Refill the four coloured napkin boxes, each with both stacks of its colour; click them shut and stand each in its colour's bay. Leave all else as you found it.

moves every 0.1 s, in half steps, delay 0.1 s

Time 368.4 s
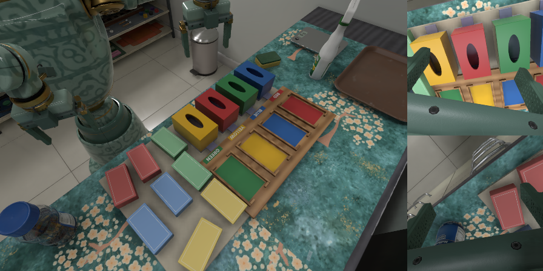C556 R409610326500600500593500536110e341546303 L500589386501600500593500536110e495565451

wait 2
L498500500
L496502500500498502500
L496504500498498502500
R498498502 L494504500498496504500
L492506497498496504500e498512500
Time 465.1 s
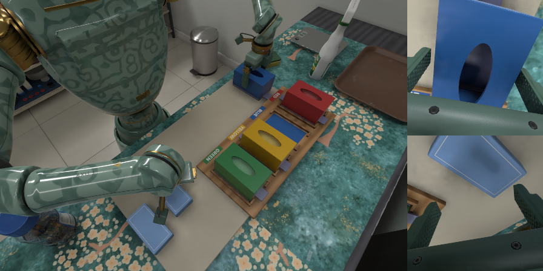C556 R477633304495595531401500484095e407576279 L546638410500600500569500572108e536568480

L500500502500500498467
hold
hold
L500498500
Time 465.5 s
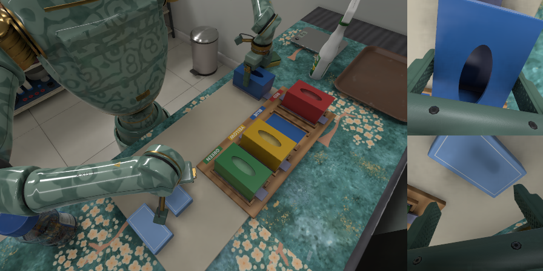C556 R477633304495595531401500484095e407576279 L546638410500600500569500572082e536568480

L500494500
L500470500
L494448496500500500490
L468454470
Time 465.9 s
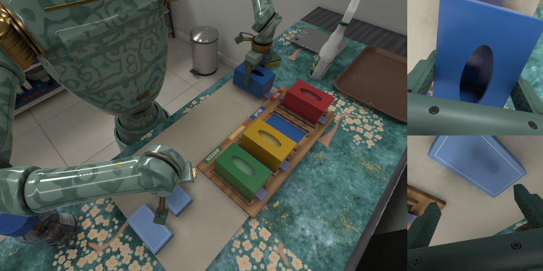C556 R477633304495595531401500484095e407576279 L546637410500600500569500572082e536568481

L440470444
L427486429
L423496427
L423502427500500502500
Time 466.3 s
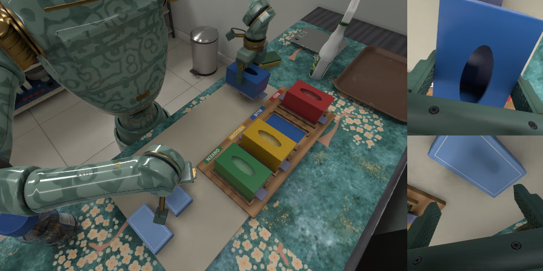C556 R477633304495595531401500484095e407576279 L536628400501600500569499572082e541570472

L423504427
L423506427
L423506427
L423506427
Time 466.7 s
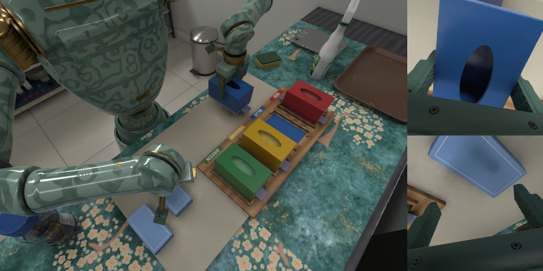C556 R477633304495595531401500484095e407576279 L519630383500600501569499573082e546575449

L425504427
L425506427
L423506427
L423506427
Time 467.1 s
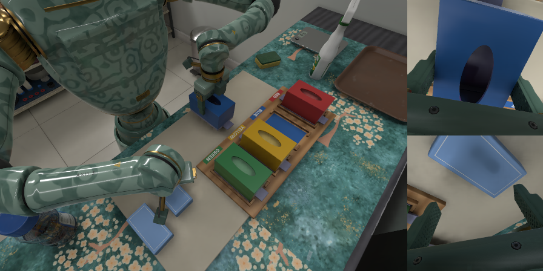C556 R477633304495595531401500484095e407576279 L502631367500600501569499572082e545577424

L425506425
L425508427e450512404
L428508431e448516416
L447510448e458514441
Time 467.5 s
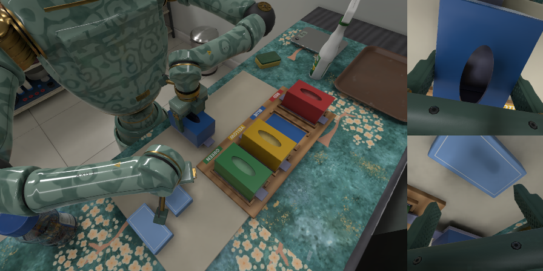C556 R477633304495595531401500484095e407576279 L485633350500600501569499572082e536578401

L466512468e472514466
L483516483
L494518494
L498512500
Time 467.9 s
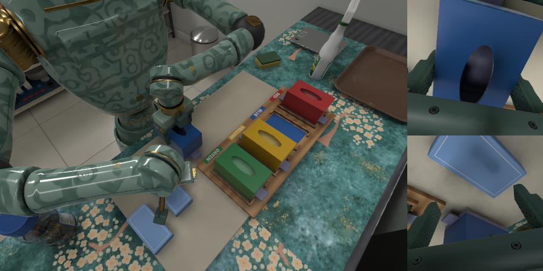C556 R477633304495595531401500484095e407576279 L476636342500600500569500572082e529581391

L500502500
hold
hold
R514500525504488500460
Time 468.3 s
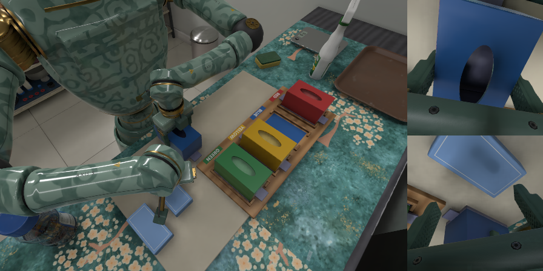C556 R476633304495595531401500484095e407576279 L476638342500600500569500573082e528582391

R531502550508472501460
R545510571512460499460
R552516584516452499460
R552526584516450499460
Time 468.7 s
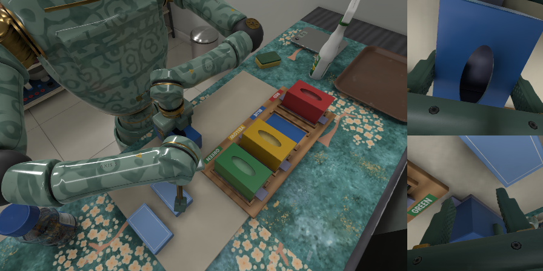C556 R483634313489593535406502466053e417577283 L476638342500600500569500572082e529582391

R545530575512454499476
R524532554508472499500
R506532530504488498500
R495528512
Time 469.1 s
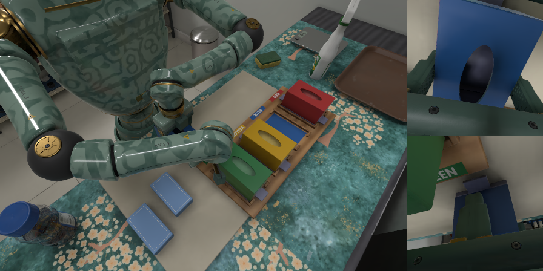C556 R492640329478590538422507438000e433580294 L476638342500600500569500572082e529582391

R496522504
L498490502
L498482502
R498500500 L500476500
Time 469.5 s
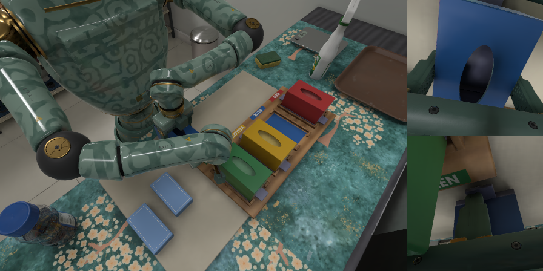C556 R491645331477589539423508437000e434583295 L476637342500600500569500573082e529582391

L500480500
L500488500
hold
hold
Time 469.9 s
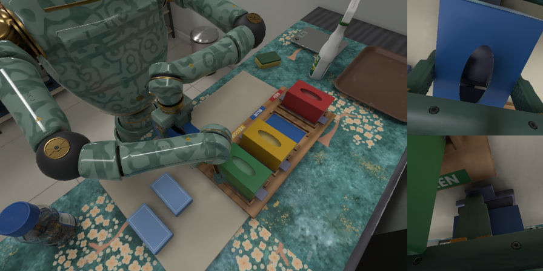C556 R491645331478590538423508437000e433583295 L476634342500600500569500573082e529578391

hold
R500496500 L498496500
R500488500 L498490500
R504470494e502490498 L500468500
R507458482498500498500 L502446504
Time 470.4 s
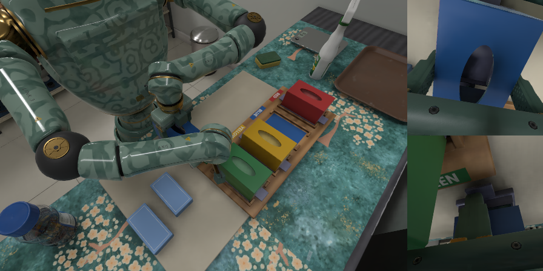C556 R491644331478590539423508437000e433582295 L476633342500600500569500573082e529578391

R491462455488498493500 L509428513500502500500
R471474430479494487540 L518422525502506500500e521444517
R458488415473492482540 L539446547502512500500e535468546
R452498413471492482540 L557478570500518498500e549492575
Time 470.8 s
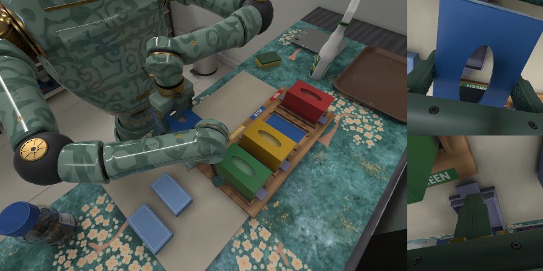C556 R490637324481593533424507436000e428576289 L477620343500600499570501572082e533567392

R452504413469494482540 L567494581500520500500e550506592
R454508417471494482536 L567498583502520500500e543510599
R463508431477494484500 L567498581502522500500e537508607
R473508454483496491500 L565500579502520498500e529508606
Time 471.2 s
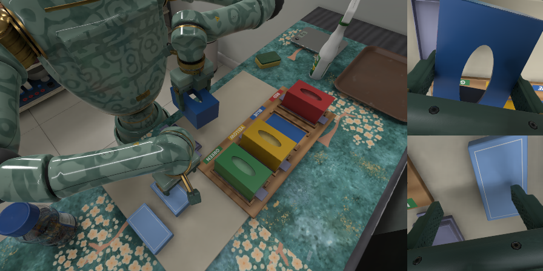C556 R480637304494599510428503431088e411573280 L490615358499600499579501562082e543567412

R488506477490498495500 L552500566502516498500
L537500549502512500500
R498500500 L520500525
hold
